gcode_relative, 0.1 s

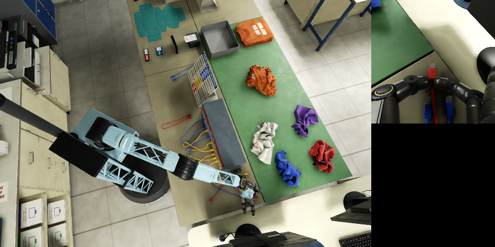R 228 -977 28, -2 -62 -79, -99 -10 11, 6, tips 0 -17 158, 30 121 160, 0 12 161, -30 126 155. Camera -26 -639 1659, 30 22 -93, 48 -88 -5

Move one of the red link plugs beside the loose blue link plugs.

G91 G1 X0.1 Y0.0 Z-3.2 A0.0 B0.0 C0.0 S0.0
